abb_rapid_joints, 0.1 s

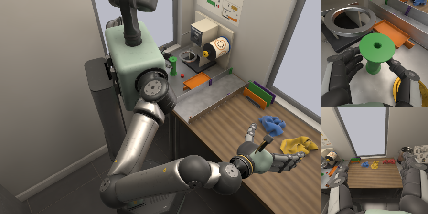R joints 110 136 -67 118 -58 41 171, 321 -551 674, 90 32 -29, 33 -94 -3, 126, tips 0 -75 145, 23 74 147, 0 74 147, -23 74 147. L joints -20 64 -19 64 -9 40 134, 417 572 93, 72 -40 -57, -48 -88 1, 56, tips 0 38 145, 23 -35 146, 0 -36 146, -23 -36 147. Torso joints 941. Base. Camera -100 -846 1317, 18 64 -75, 95 -32 -4
T_ROB_R: MoveAbsJ [109.7,136.4,-67.0,118.5,-58.4,40.9,171.4], vmax, fine, tool0;
T_ROB_R: g_MoveTo 126.1;
T_ROB_R: Set_thumb [0.0,-75.3,145.1];
T_ROB_R: Set_index [23.0,73.6,146.7];
T_ROB_R: Set_middle [0.0,73.6,146.7];
T_ROB_R: Set_ring [-23.0,73.6,146.7];
T_ROB_L: MoveAbsJ [-20.3,64.1,-18.7,63.6,-9.2,39.5,133.7], vmax, fine, tool0;
T_ROB_L: g_MoveTo 56.2;
T_ROB_L: Set_thumb [0.0,37.9,144.7];
T_ROB_L: Set_index [23.0,-35.4,146.3];
T_ROB_L: Set_middle [0.0,-36.0,146.5];
T_ROB_L: Set_ring [-23.0,-35.5,146.6];
Set_torso [940.6];
Set_base [0.0,0.0,0.0];

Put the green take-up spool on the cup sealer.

T_ROB_L: MoveAbsJ [-18.2,63.5,-19.9,63.0,-10.1,38.9,133.1], vmax, fine, tool0;
T_ROB_L: g_MoveTo 35.5;
T_ROB_L: Set_thumb [0.0,26.3,144.7];
T_ROB_L: Set_index [23.0,-23.8,146.3];
T_ROB_L: Set_middle [0.0,-24.9,146.5];
T_ROB_L: Set_ring [-23.0,-24.4,146.6];
